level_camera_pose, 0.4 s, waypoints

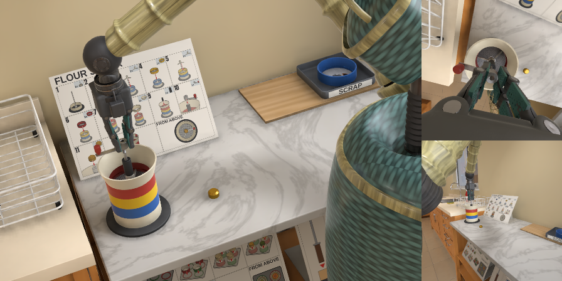R -320 961 1372, 0 100 1, 93 0 38, 19. Camera 1208, -6 58 81, 99 11 0
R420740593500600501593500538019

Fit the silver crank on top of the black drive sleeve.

R420745593500600501593500538015
